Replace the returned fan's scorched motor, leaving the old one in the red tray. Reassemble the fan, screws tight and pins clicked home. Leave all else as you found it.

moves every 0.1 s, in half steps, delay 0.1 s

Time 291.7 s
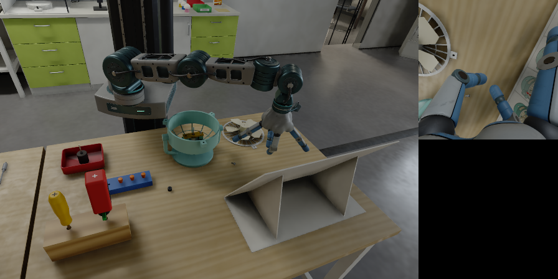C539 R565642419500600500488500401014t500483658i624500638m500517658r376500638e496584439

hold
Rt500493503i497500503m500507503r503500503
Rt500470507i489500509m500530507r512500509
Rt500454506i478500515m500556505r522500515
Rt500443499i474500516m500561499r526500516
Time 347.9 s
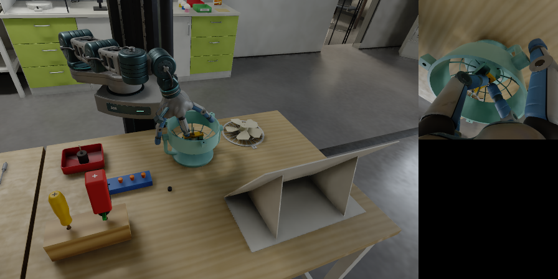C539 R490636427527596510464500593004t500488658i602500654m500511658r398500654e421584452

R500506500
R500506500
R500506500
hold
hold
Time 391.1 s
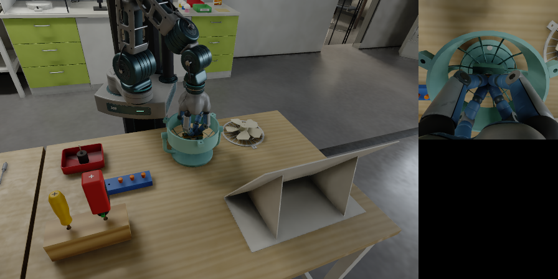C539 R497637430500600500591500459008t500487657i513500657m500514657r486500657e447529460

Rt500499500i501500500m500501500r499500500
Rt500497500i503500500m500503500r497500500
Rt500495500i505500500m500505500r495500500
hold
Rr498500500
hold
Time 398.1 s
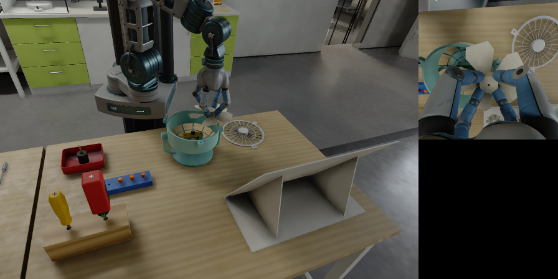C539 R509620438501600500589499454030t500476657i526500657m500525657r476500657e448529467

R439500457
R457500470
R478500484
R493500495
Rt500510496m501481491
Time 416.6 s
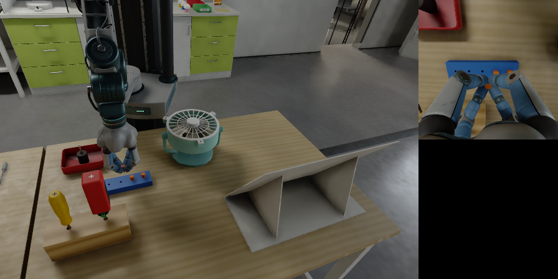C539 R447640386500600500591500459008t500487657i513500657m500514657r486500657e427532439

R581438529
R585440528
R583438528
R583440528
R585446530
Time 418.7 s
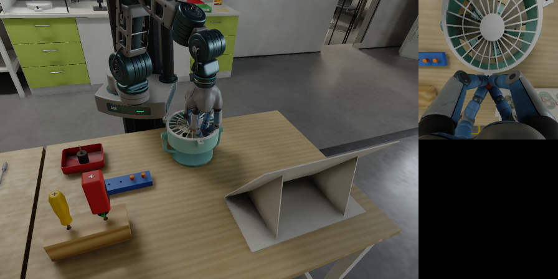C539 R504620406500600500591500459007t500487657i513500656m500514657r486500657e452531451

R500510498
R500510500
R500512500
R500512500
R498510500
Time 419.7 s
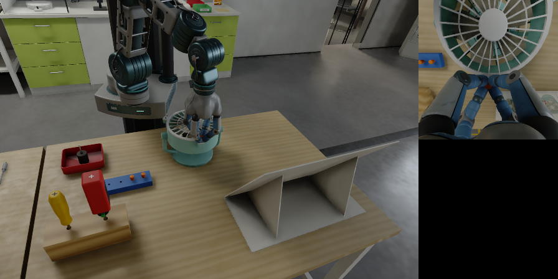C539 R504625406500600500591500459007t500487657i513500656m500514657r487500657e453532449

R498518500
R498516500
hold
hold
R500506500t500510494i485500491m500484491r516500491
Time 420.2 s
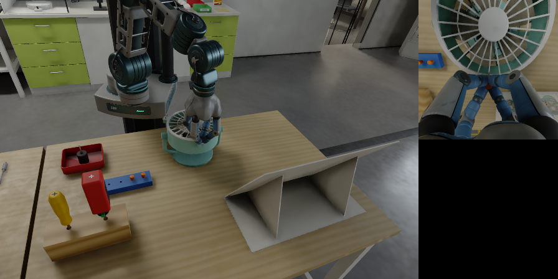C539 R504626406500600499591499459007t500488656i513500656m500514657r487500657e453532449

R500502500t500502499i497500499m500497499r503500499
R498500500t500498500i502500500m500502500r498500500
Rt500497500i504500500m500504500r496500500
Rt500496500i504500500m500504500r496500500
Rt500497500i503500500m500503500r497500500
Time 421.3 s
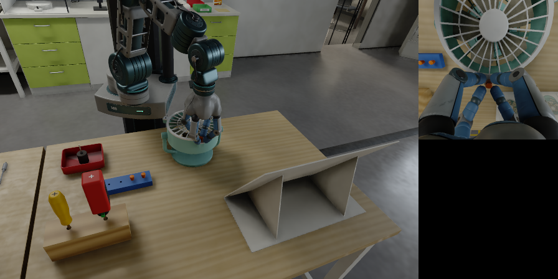C539 R503624406500600500591500459018t500481656i519500656m500519657r481500657e452532450

R415478472
R395494464t500499501
R393504464
R399522465
R404540466
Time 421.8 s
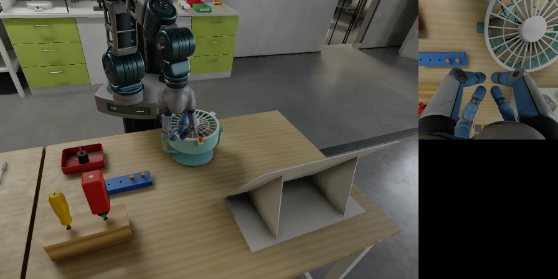C539 R483618399501600500591499459021t500480658i520500657m500520657r480500657e439530452

R410558469
R417570472
R424576474
R430576477
R446564482
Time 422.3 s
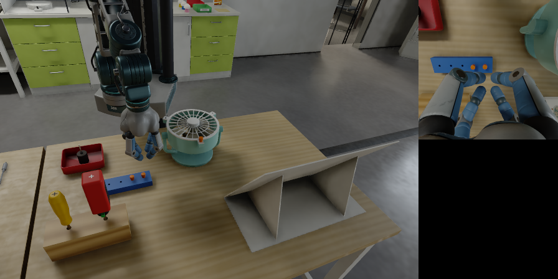C539 R459634391500600500591500460021t500480658i520500657m500520657r480500657e431530445

R463546487
R480522494
hold
hold
hold
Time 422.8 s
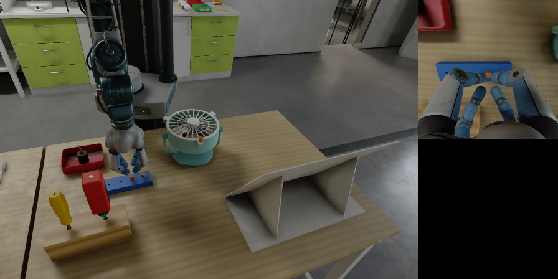C539 R450644388500600500591500459021t500480658i520500657m500520657r480500657e429532439

R502520500
R502538500
R502544500
R500538500
R498530500
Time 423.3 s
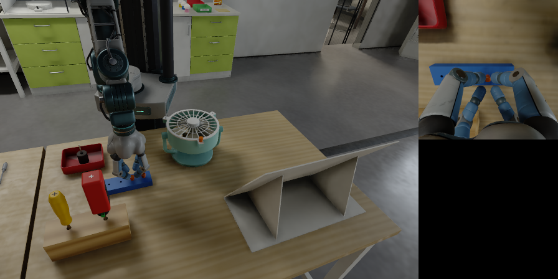C539 R451650388500600500591500459021t500480658i520500657m500520657r480500657e431534435

R500522500
R500512500
hold
Rt500505500i495500500m500496500r504500500
hold
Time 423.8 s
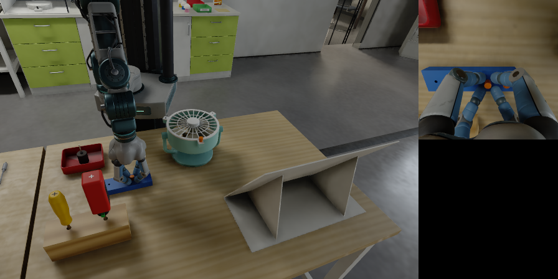C539 R451655388500600500591500459020t500480657i520500657m500520657r480500657e433535431

Rt500505500i495500500m500496500r504500500
Rt500505500i495500500m500495500r505500500
Rt500503500i495500500
Rt500502498i497500498m500497498r503500498
Rt500505496i492500495m500491495r508500495
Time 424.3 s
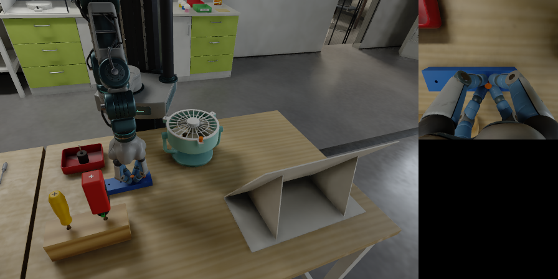C539 R451655388500600500591500459010t500486658i514500658m500516658r485500658e433535432

Rt500509495i487500492m500486492r514500492
Rt500509495i486500492m500486492r514500492
hold
hold
R500478500t500508496
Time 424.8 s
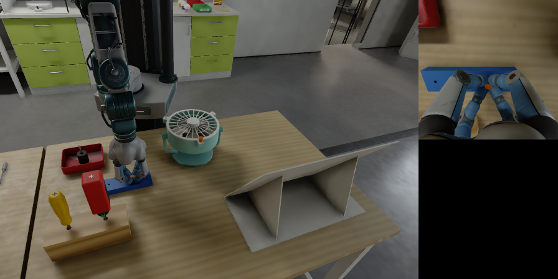C539 R451655388500600500591500459008t500487656i513500657m500514657r486500657e433535431

R502450502
R510424510
R522412520
R535410534502500502500
R545412544
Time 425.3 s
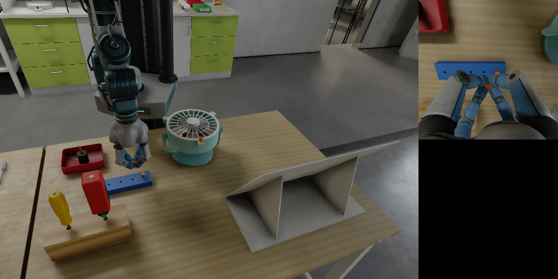C539 R454638390500600499591499459008t500487656i513500657m500514657r486500657e430531442

R552416549
R555422552
R560432557
R568444564
R573464571
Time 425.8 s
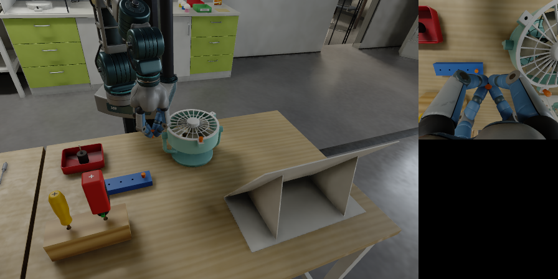C539 R468618404500600500591500459008t500487656i513500657m500514657r486500657e428529458

R578482574
R578494576e525502526
R578498576
R578500576
R578500576
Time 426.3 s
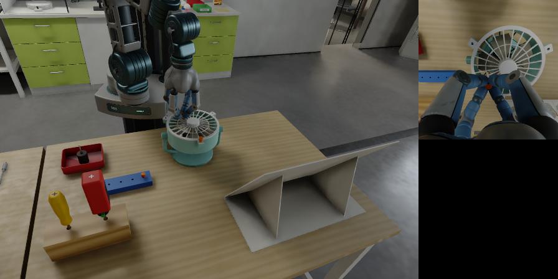C539 R489614424499600500591501459008t500487656i513500657m500514657r486500657e433530466

R578500574
R578500574
R575500573
R568504566
R545518544
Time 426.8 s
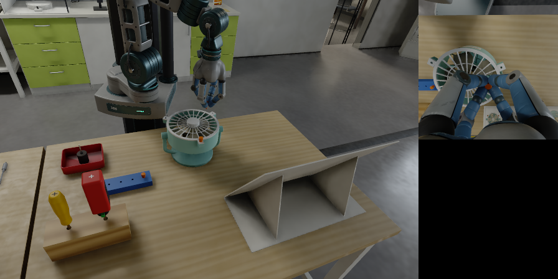C539 R509614444499600500591501459008t500487656i513500657m500514657r486500657e444529469

R523528522
R505522507
hold
hold
hold
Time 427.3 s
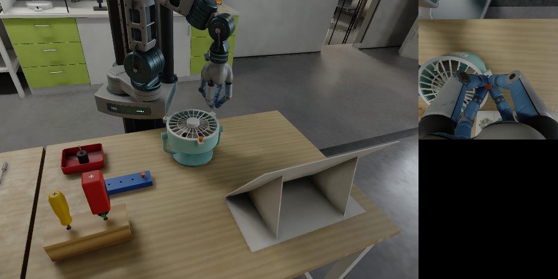C539 R514619449499600500591501459008t500487656i513500657m500514657r486500657e450529469

hold
R500502500t500510495i484500491m500483491r516500491
R500506500t500514492i477500485m500476485r523500485
R500508500t500515492i476500485r524500485
R498510500
R498512500m500476485
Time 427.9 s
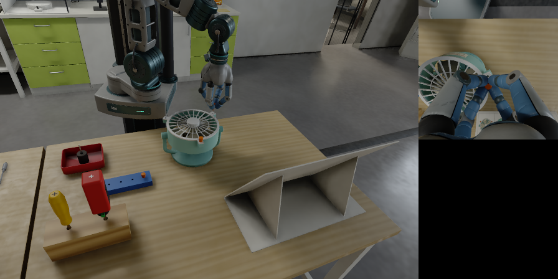C539 R514620449500600500591501459007t500487656i513500656m500514656r486500656e450529469

R500512500
R500510500
R500510500
R500510500
R500510500
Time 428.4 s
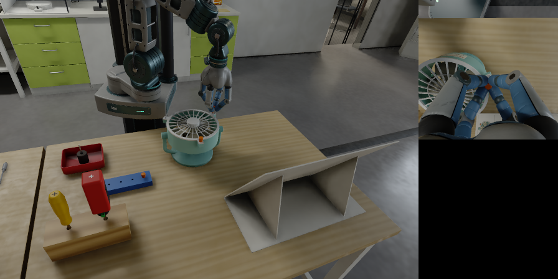C539 R514623449500600500591501459007t500488656i513500656m500514656r486500656e451529469

R498512500
R498512500
R500514500
R498514500
R498516500500500500500
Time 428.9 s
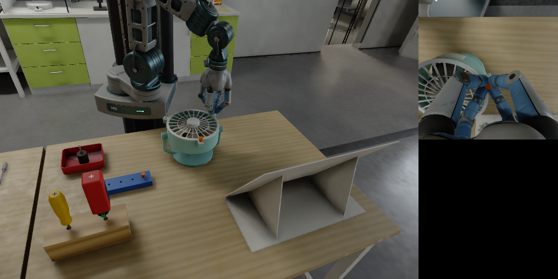C539 R514625449500600500591500459007t500488656i513500656m500514656r486500656e452529468

R498518500
R500514500
hold
hold
R498506500t500508496i486500492m500486492r513500493
R498500500t500501499i499500499m500499499r501500499
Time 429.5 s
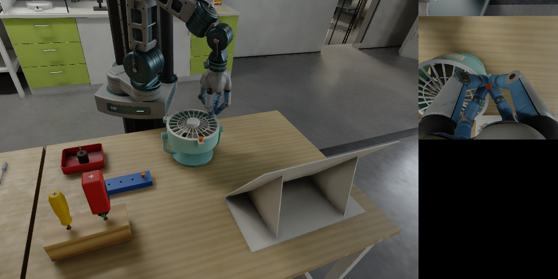C539 R514626449500600500591500459007t500488656i513500656m500514656r486500656e452529468

R498498500t500498500i502500500m500502500r498500500
Rt500496500i504500500m500504500r496500500
R500500500
hold
Rt500498500i502500500r499500500
Rr501500500
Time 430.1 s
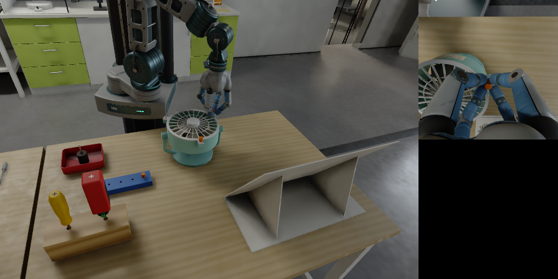C539 R514626449500600500591500459017t500483656i517500657m500519657r482500656e452529468

R500496500t500498500i502500500r499500500
R498474498t500498501i502500501m500501501r499500501
R492452491r498500501
R469456467
R443476440m500501500
R428490424500500500500
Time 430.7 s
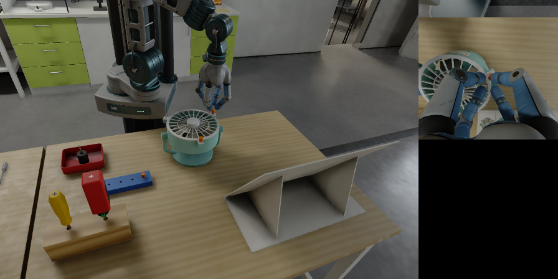C539 R511618446500600500591500459021t500480657i520500657m500520658r481500657e447529469

R423498421
R424500423
R425500421
R425500421
R425502421
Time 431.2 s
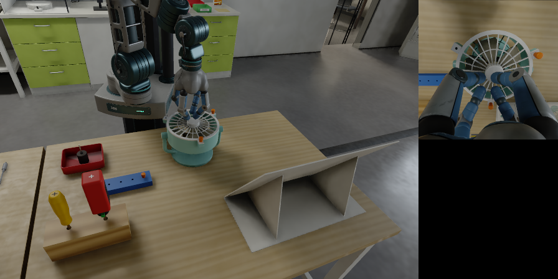C539 R492617425501600500591500459021t500480657i520500658m500520657r481500657e436529465

R428502423
R428504423
R428518424
R431534428
R439556437
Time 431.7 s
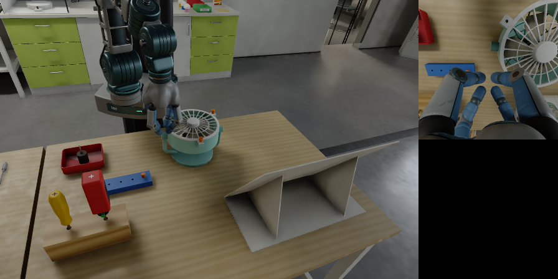C539 R472619404500600501591500459021t500480657i520500658m500520657r481500657e431529458

R448570445
R461578459
R477578474
R487566488
R497550496
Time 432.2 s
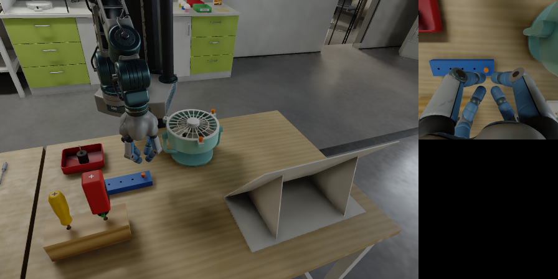C539 R460637391500600501591500460021t500480657i520500658m500520657r480500657e432531444

R500528500
hold
hold
hold
R500520500
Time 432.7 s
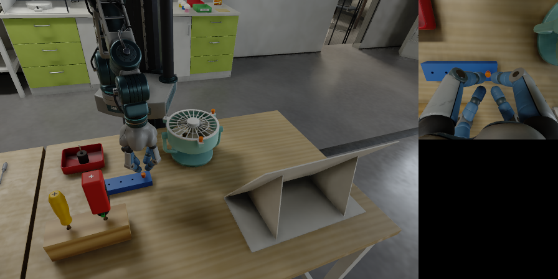C539 R459644391500600500591500459021t500480657i520500658m500520657r480500657e434532440

R500538500
R500542500
R500538500
R500530500
R500522500
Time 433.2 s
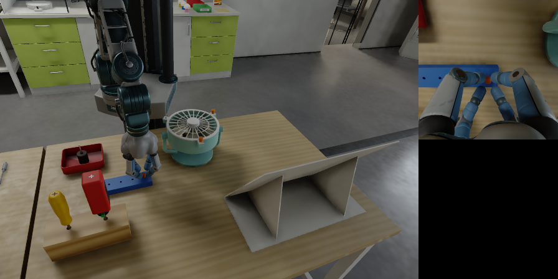C539 R459652391500600500591500459021t500480657i520500658m500520657r480500657e437534435

R500510500
hold
Rt500505500i495500500m500495500r504500500
hold
Rt500505500i495500500m500495500r504500500
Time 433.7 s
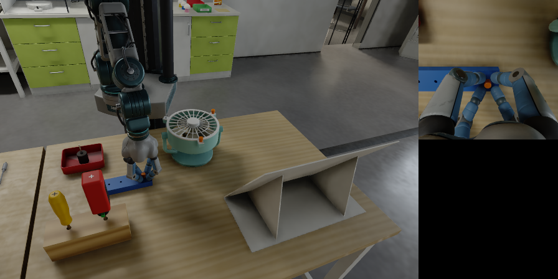C539 R459655391500600500591500459019t500481657i519500657m500519657r481500657e438535433

R500502500t500505500i495500500m500495500r504500500
Rt500503500i495500500m500495500r504500500
Rt500502499i497500499m500497499r502500499
Rt500505497i492500495m500492495r508500496
Rt500509495i487500492m500486492r513500493
Rt500510494i485500491m500485491r515500491
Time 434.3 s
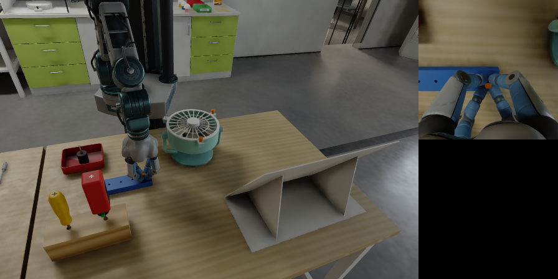C539 R459655391500600500591500459010t500486658i514500658m500515658r485500657e438535433

Rr514500492
Rt500509495i486500492
hold
hold
R498478500
R498452500
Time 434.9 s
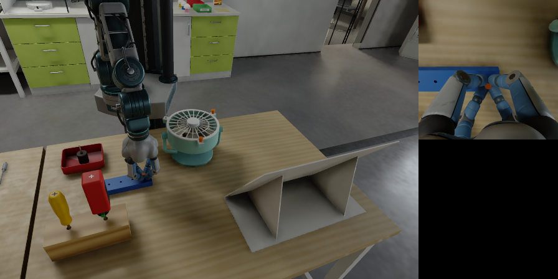C539 R459655391500600500591500459008t500487657i513500657m500514657r486500657e438535433

R500424502
R503408506
R506402519
R511406537
R517416556
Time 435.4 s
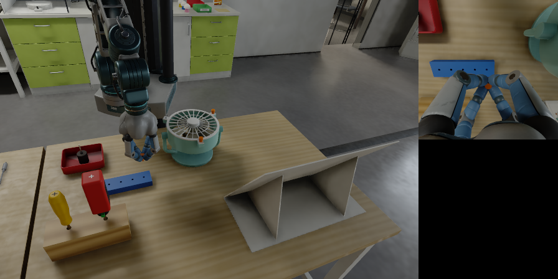C539 R460633394500600500591499459008t500487657i513500657m500514657r486500657e431530446

R522426571
R523438583
R526450591
R527468597
R530482600e473520560
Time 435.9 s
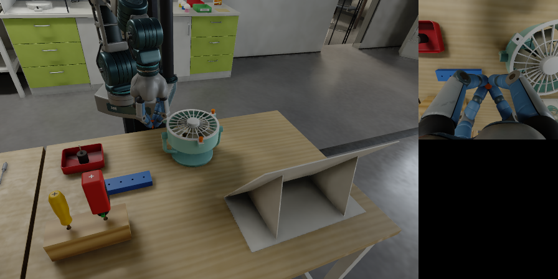C539 R466616414500600499591499459008t500487657i513500657m500514657r486500657e423530467

R528494599e474522552
R526504591
R519518564
R510530533
R504524511
